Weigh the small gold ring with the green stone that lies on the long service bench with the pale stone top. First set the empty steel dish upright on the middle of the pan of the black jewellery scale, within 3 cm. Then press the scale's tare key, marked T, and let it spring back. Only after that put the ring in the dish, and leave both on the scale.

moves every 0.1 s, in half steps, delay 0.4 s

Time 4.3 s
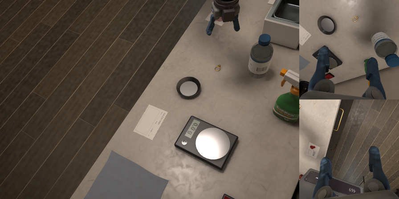C558 R446653457509599493401508490072e416596516 L525673405492599489599509510072e499600458

hold
B504497500
B514490500
B528480500
B538472499
B543469499
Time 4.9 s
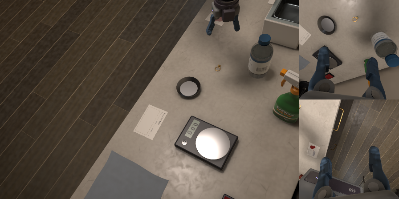C558 R446653457509599493401508490072e416596516 L525673405492599489599509510072e499600458

B541470500
B533476500
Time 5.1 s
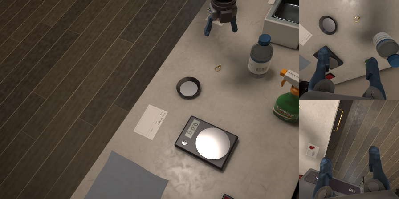C558 R443653455509599493401508490072e414596515 L521673404492599490599509510072e496600457

B520485500
hold
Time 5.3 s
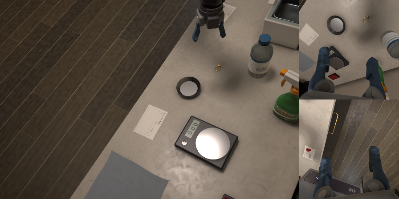C558 R432653451509599492401508491072e405596512 L511673400491599489599510510072e487600453

hold
hold
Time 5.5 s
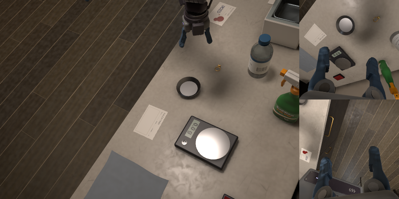C558 R422653447509599492401508490072e394596508 L501673396491599489599510510072e477600449

hold
hold
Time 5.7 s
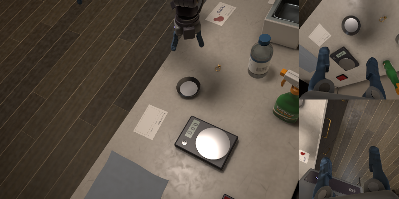C558 R417653445509599492401508491072e388596505 L496673394491599489599510510072e471600447

hold
L504522505497490505460
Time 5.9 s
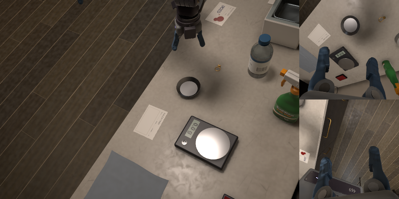C558 R419653446509599493401508490072e388596505 L497673394492599490599509510072e471600447

L505546509492478509460
L508578518489462516460
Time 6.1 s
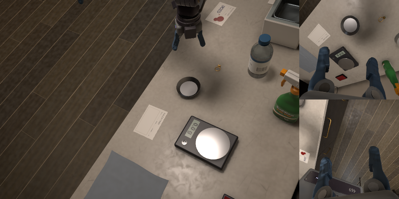C558 R419653446509599493401508491072e389596505 L497673394492599489599510510072e471600447

L509600522485452524460
L513614525484444528460
L516622529485440532460
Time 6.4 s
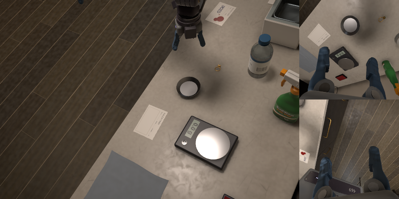C558 R419653446509599493401508491072e389596505 L497673394491599489599510511072e471600447

L516624529486440534466
L514624531487440536500
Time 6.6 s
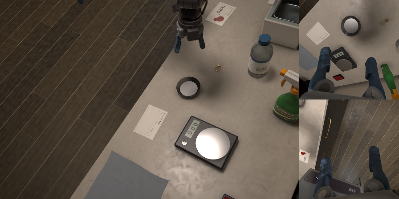C558 R418653446509599493401508491072e389596505 L498678395489598486597514518064e471601445

L514620529487444538500e608566399
L514614529489446537500
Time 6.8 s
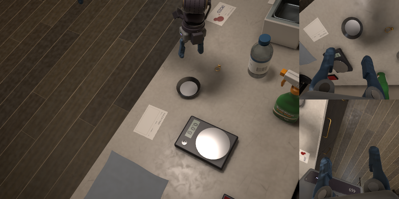C558 R418653446509599493401508491072e389596505 L498687397483596480592523531047e472603442

L514596523492456532500
L512574517494464525500
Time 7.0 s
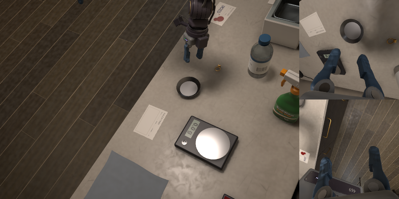C558 R418653446509599493401508491072e389596505 L500697399478594473584532545029e477605436

L508546510497478516500
hold
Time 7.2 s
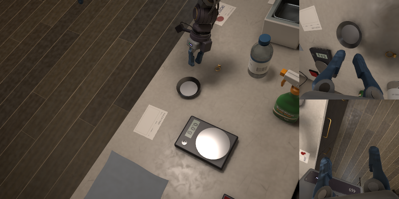C558 R418653446509599492401508491072e389596505 L500707401474590466572542555013e484609428

hold
hold
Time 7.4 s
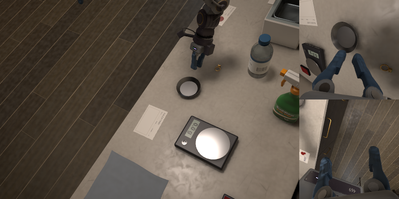C558 R418653446509599492401508491072e389596505 L501715403470587460560550563013e494616421

hold
hold
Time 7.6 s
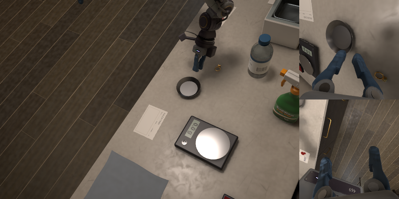C558 R418653446509599492401508491072e389596505 L502720405468585457552553567013e501621418

L492516494
L486532488
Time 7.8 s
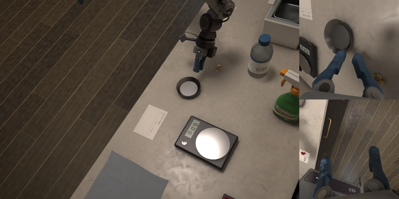C558 R418653446509599492401508491072e389596505 L502721405468584456550554568013e502622417

L482544483
L481544481
L484538482
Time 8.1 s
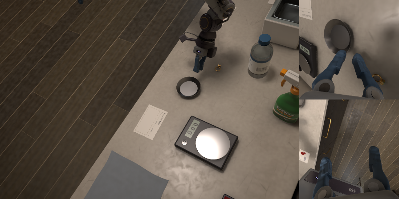C558 R418653446509599493401508491072e389596505 L502721405468584456550554568013e503622417

L487530485
L492520490
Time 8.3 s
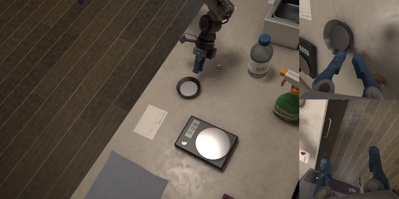C558 R418653446509599493401508491072e389596505 L502723404468584456550554568013e502624416

L496510495
hold
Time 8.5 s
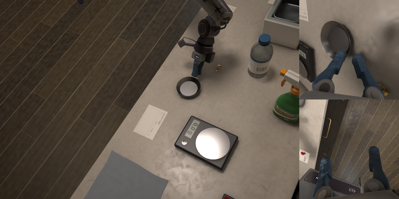C558 R418653446509599493401508491072e389596505 L500727403468584456550554568013e502627415

hold
hold
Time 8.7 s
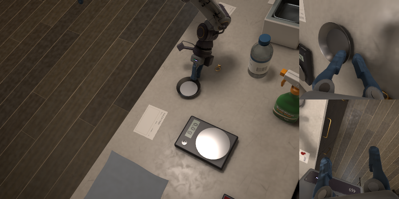C558 R418653446509599493401508491072e389596505 L499729401468584456550554568013e501629414

L499502498498500501487
hold
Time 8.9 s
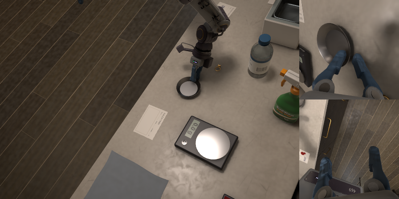C558 R418653446509599493401508491072e389596505 L498730401468584456550554568013e501630414

hold
hold
L500498500
